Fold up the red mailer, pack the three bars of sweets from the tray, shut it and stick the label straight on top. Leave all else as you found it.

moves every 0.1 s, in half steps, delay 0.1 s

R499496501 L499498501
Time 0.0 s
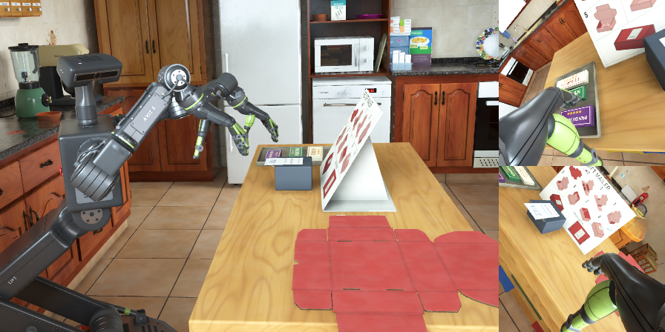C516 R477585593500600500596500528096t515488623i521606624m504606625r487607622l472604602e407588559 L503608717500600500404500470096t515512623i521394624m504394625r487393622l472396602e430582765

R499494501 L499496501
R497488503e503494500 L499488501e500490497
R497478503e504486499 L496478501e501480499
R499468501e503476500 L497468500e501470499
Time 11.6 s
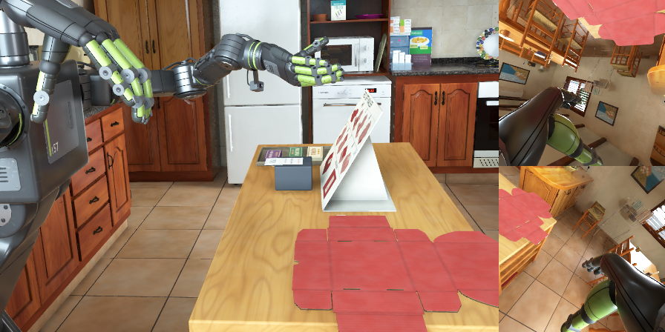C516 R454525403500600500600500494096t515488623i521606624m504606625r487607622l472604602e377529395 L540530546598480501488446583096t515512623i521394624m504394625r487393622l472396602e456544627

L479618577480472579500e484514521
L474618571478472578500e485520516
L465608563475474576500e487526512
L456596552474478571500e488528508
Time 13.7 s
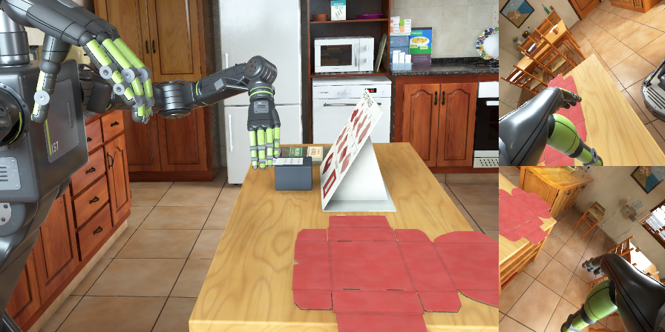C516 R455525403500600500600500494096t515488623i521606624m504606625r487607622l472604602e377529395 L500587577500600500502500600096t515512623i521394624m504394625r487393622l472396602e444558639

hold
hold
L497498503
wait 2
L497498503
Li499500500m500504500
Li498500500m500524497r500516501l500505502
Li496500500m501550480r500544493l502529507
Li495500500m502553456r502561465l506557491
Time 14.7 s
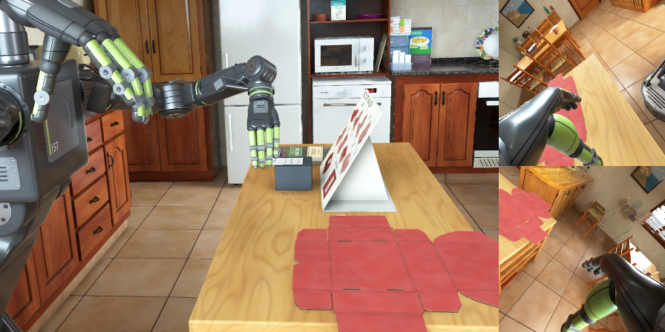C516 R455525403500600500600500494096t515488623i521606624m504606625r487607622l472604602e377529395 L500587577500600500502500600094t515512623i520394624m504412624r487405623l472400604e444558639

Lm502532458r503546448l507557463
Lm501511476r502517459l504530455
Lr501503483l500506469
Lm500501495r500500497l500500491
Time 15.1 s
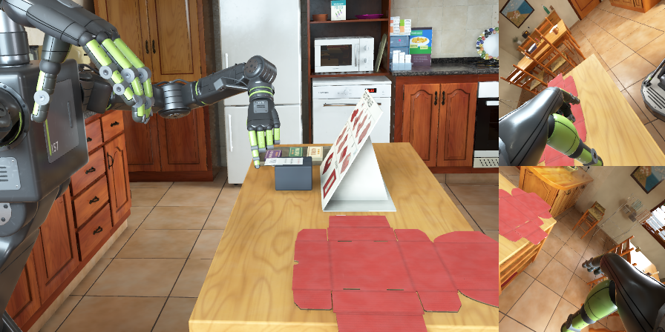C516 R455525403500600500600500494096t515488623i521606624m504606625r487607622l472604602e377529395 L500587577500600500502500600071t515512623i515396624m506456579r490459571l478462567e444558639

Lr500500496l501500496
R499500501
R504504499503502500500 Lr500500498
R514510495507502499500 Lr500500499
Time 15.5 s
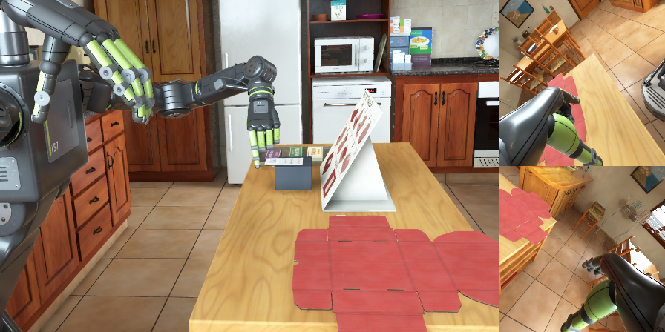C516 R455526403500600500600500494096t515488623i521606624m504606625r487607622l472604602e377529395 L500587577500600500502500600071t515512623i515396624m506456575r490460567l479461560e444558639

R523518492511502498500
R533528488513504496500e526532495
R543538487514506498500e530536497
R553546489518508499500e537542498
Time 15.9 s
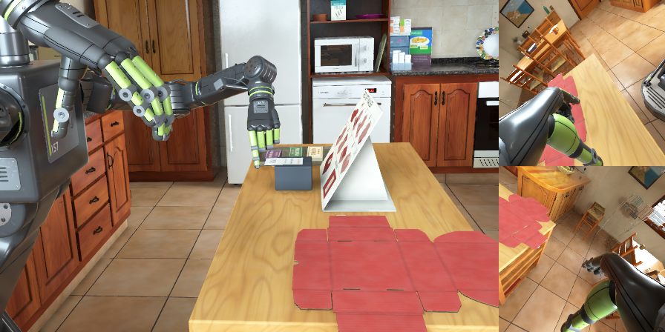C516 R461531401502600509600499491096t515488623i521606624m504606625r487607622l472604602e381534394 L500587577500600500502500600071t515512623i515396624m506456575r490460567l479461560e444559639

R562554494520508498500e548548496
R574564500521508499500
R583576507521508502500
R591582519520506503500
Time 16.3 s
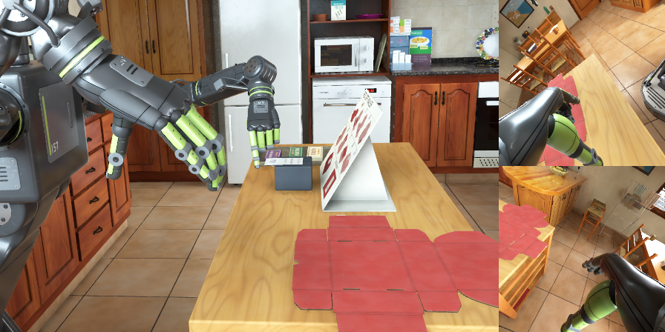C516 R476544400502597525599501485096t515488623i521606624m504606625r487607622l472604602e391544394 L500587577500600500502500600071t515512623i515396624m506456575r490460567l479461560e444558639

R597590533518506505500
R602594550517506506500e580552530
R605596569515504508500e585548538
R606596587511500509500e590548550
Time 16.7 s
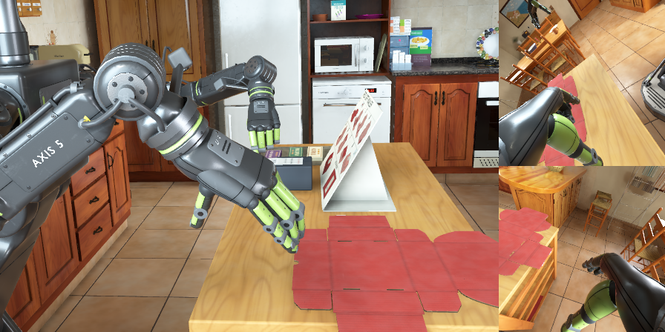C516 R499565409498592538598509482096t515488623i521606624m504606625r487607622l472604602e408556398 L500587577500600500502500600071t515512623i515396624m506456575r490460567l479461560e444558639

R604594603508498509500e594542560
R599590621503498509500e591536568
R592582633497496506500e588530577
R583574644494492505500e585522585
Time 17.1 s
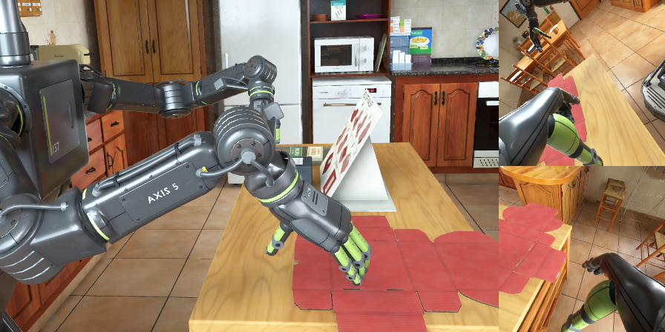C516 R519583429491590543597517484096t515488623i521606624m504606625r487607622l472604602e428565411 L500587577500600500502500600071t515512623i515396624m506456575r490460567l479461560e444558639

R573564651490490504500e582512590
R564554654486490500500e575506594
R553544653483488497500e566500597
R543532649482488495500e558494597
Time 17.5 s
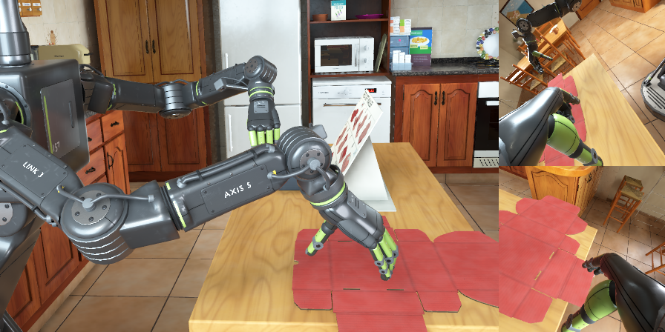C516 R537599464485593534598519491096t515488623i521606624m504606625r487607622l472604602e446568430 L500587577500600500502500600071t515512623i515396624m506456575r490460567l479461560e443558639

R533524641482488492500e548492595
R525514632482486489500e539488592
R519506622481486488500e532482587
R513502608481488488500e526482583
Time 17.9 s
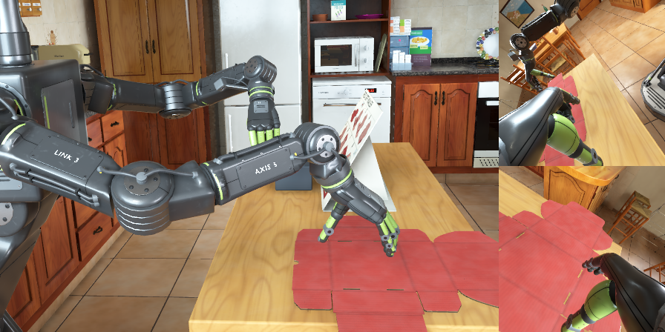C516 R545604494487597519599513499096t515488623i521606624m504606625r487607622l472604602e457566450 L500587578500600500502500600071t515512623i515396624m506456575r490460567l479461560e443558639

R508498596483488488500e519482576
R504494584485488487500e513484564
R502492569488490487500e510486554
R500492555490492490500
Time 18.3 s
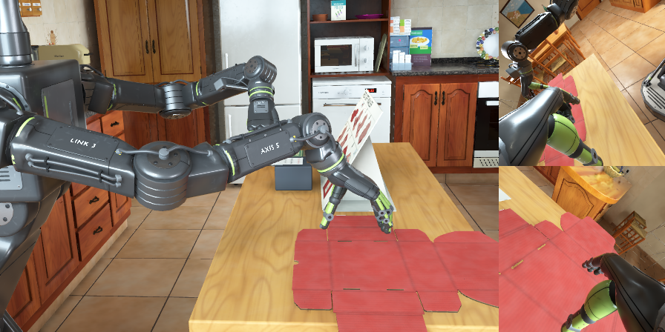C516 R548604514495600505600505507096t515488623i521606624m504606625r487607622l472604602e461563465 L500587578500600500502500600071t515512623i515396624m506456575r490460567l479461560e443558639

R499490540493494493500
R499492525495496494500
R498496513
hold
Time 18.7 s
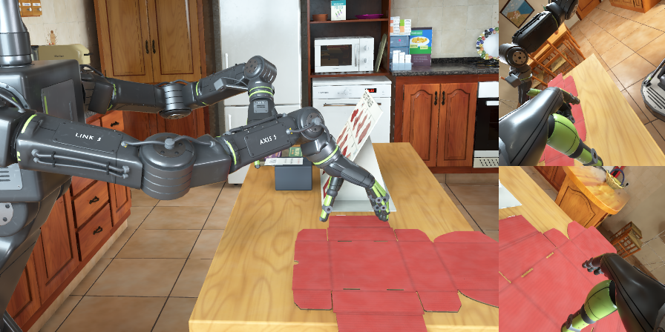C516 R549603522499600500599501511096t515488623i521606624m504606625r487607622l472604602e462561473 L500587578500600500502500600071t515512623i515396624m506456575r490460567l479461560e443558639

hold
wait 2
R496496498
R492494497
hold
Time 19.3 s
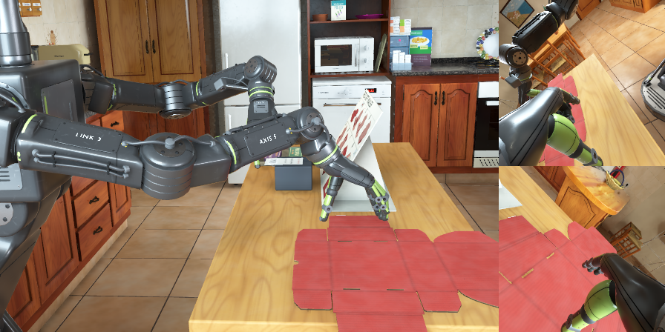C516 R548603522500600500599500511096t515488623i521606624m504606625r487607622l472604602e462561473 L500587578500600500502500600071t515512623i515396624m506456575r490460567l479461560e443558639

hold
hold
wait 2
Ri499500500m500493500r500499500
Ri497500500m500467494r500480501l501492504
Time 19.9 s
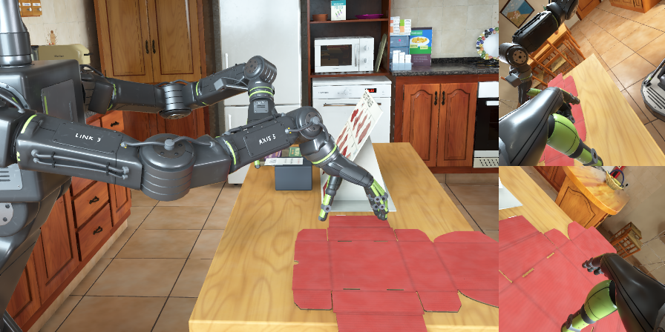C516 R548603522500600500599500511096t515488623i521606624m504606625r487607622l472604602e462561473 L500587578500600500502500600071t515512623i515396624m506456575r490460567l479461560e443558639

Ri495500500m501445473r501448487l503463506
Rm502451457r502438457l507439486
R497498497i497500500m502475462r502461448l506449460
Rm501493480r502488463l504476457
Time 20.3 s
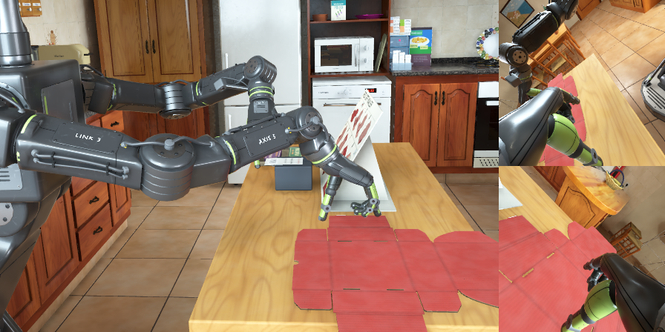C516 R548603522500600500599500511073t515488623i516604624m505547590r489543592l477550598e462561473 L500587578500600500502500600071t515512623i515396624m506456575r490460567l479461560e443558639

Rm500498493r501499488l500497472
Rm500499495r500500498l500500492
R496500498r500500498l501500498 L499498499t500495501i500505501
R496510498l500500498 L507506499t500488501i500512501
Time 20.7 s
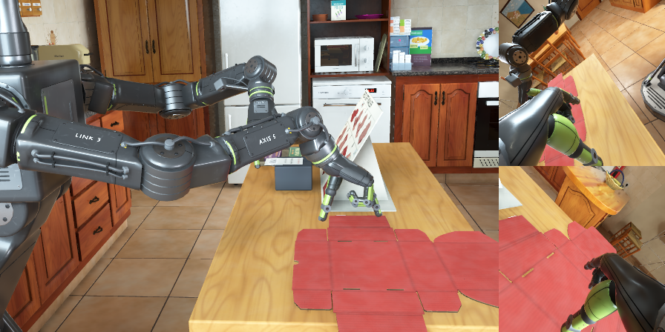C516 R548603522500600500599500511072t515488623i515605624m506543576r490540569l479538562e462561473 L500587578500600500502500600071t515512623i515397625m506456575r490460567l479461560e443558639

R497522497r500500498l500500498 L520516501t500486501i500511500
R499542499 L539532504t500489498i500507498
R499556499l500500499 L558546506t500490492i500509488
R496552498 L568552508500500500500t501487483i501512482
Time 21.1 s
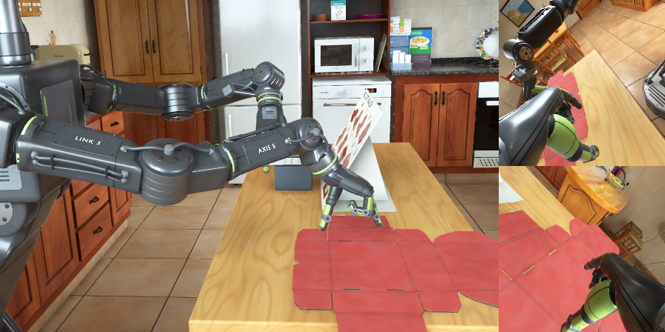C516 R548610522499600500599501511072t515488623i515605624m506543575r490540567l479539560e461563473 L507592579500600500502500600047t515496623i515411624m506456575r490460567l479461560e446560636

R497532497500502497500 L563550506i501509485
R497514497 L545536504t499496492i500502493
L527520502t499499499i499500500r500500499
L510506502t500499499i499500500
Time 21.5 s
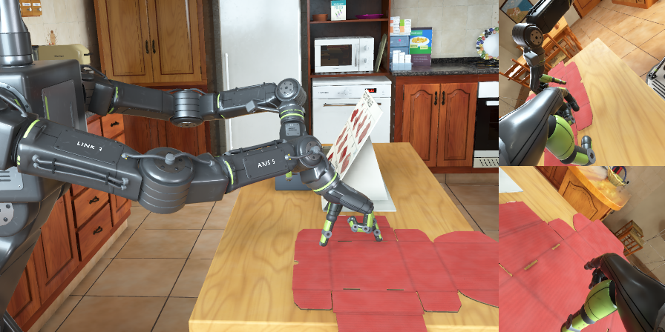C516 R549617522500600500600500510072t515488623i515605624m506543575r490540567l478539559e460567475 L519602580499600500502500600030t516485608i516422608m506456575r490460567l479461560e453562627

Li500501500
hold
L499498499
hold
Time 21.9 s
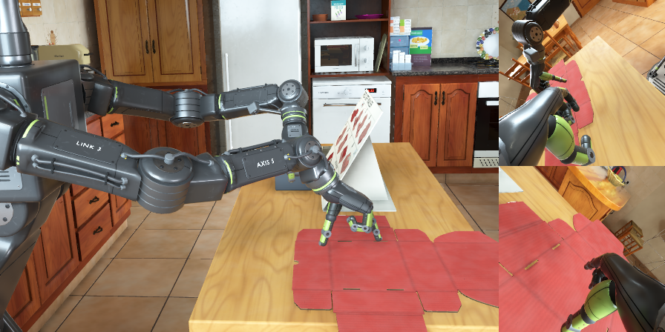C516 R548616522500600500600500510072t515488623i515605624m506543575r490540567l478539559e460567475 L520603581500600500502500600029t516484607i516423608m506456575r490460566l479461560e454562626

R496498498
R496506498 L497496497
R496516498
R494528500e500500511
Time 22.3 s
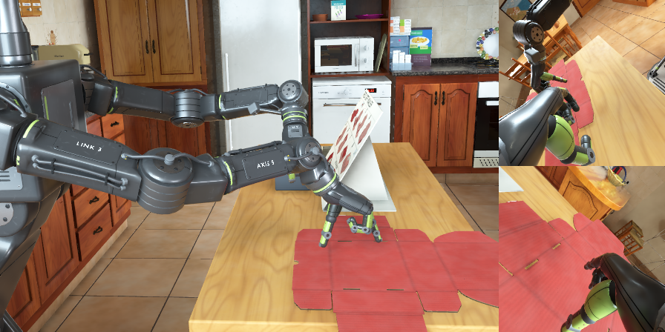C516 R548618522500600500600500510072t515488623i515605624m506543575r490540567l478539559e460567475 L521603581500600500502500600029t516484607i516423608m506456575r490460566l479461560e454562626

R494536500e501496510
R496532498e500498511
R496524498e498500513
R496514498e500498511
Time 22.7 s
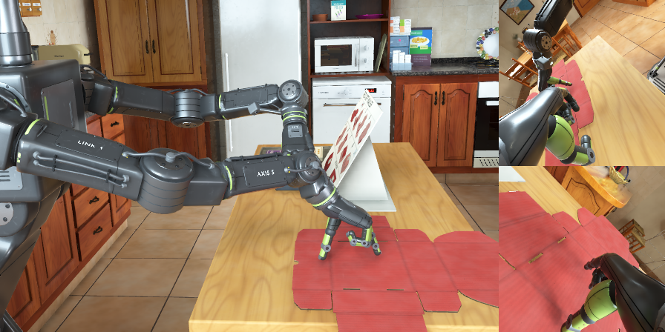C516 R548625522501600500600500510072t515488623i515605624m506543575r490540567l478539559e460568476 L521603581500600500502500600029t516484607i516423608m506456575r490460566l479461560e454562626

R496508498e501498510
hold
R494504497
hold
Ri501500500
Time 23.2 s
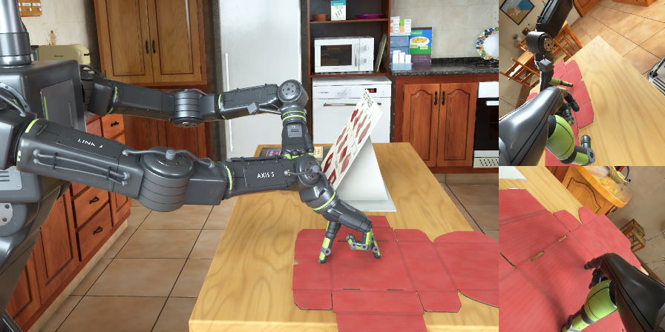C516 R548626522501600500600499510072t515487623i515605624m506543575r490540567l478539559e460567477 L520603581500600500502500600029t516484607i516423608m506456575r490460566l479461560e454562626

hold
R496508498
R496510498t501501501
R494512497
R492514497t501502501
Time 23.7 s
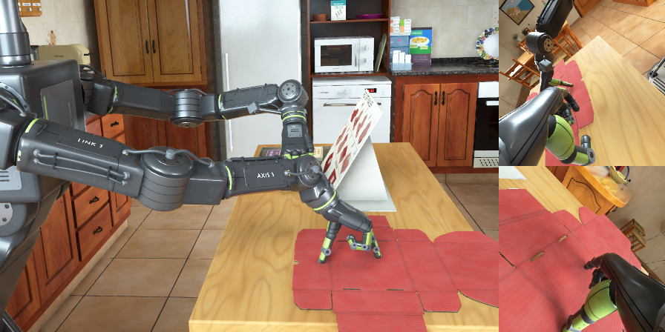C516 R548627522501600500600499510073t514487623i515605624m506543575r490540567l478539559e460567477 L520603581500600500502500600029t516484607i516423608m506456575r490460566l479461560e454562626

R480514499
R465516500t502502501i501500500
R448516502
R435518501500500500500
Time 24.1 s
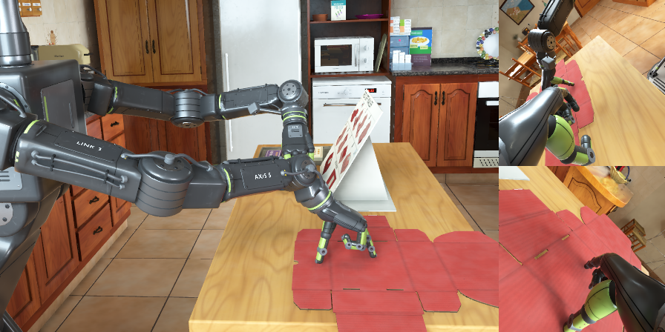C516 R545626523500600500600500510069t513491624i516607623m506543575r490540567l478539559e460568474 L521603581500600500502500600029t516484607i516423608m506456575r490460566l479461560e454562625

R428518502t504497500i500499500
R428518502500500500500t505497499i500497500
R429518503t505496499i500497501
R432518503i500497501
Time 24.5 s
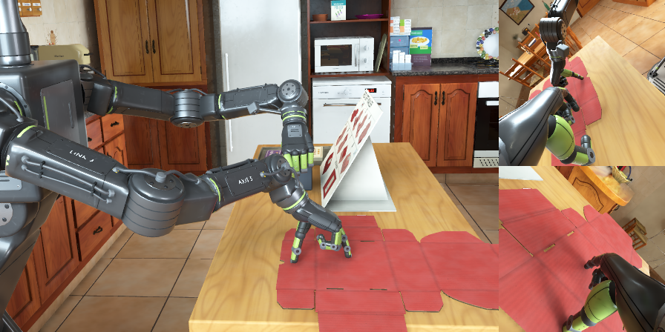C516 R532626524500600500599500510071t515489623i516606623m506543575r490540567l478539559e457573463 L520603581500600500502500600029t516484607i516423608m506456575r490460566l479461560e454562626

R432518503500500500500t503498500i499494502
R431518502i500493502
R428518502i500491503
R429518500i501490503
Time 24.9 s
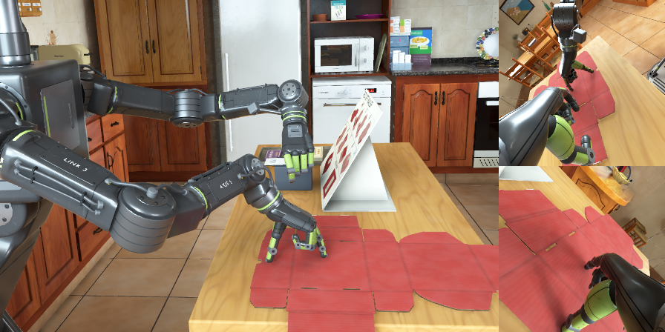C516 R519626526501600501599499510071t516488623i515605623m506543575r490540567l478539559e454577457 L520603581500600500502500600029t516484607i516423608m506456575r490460566l479461560e454562625

R431518502t502498499i501490503
R429518503i501490502
R428518502i501490502
R431518502i501490502
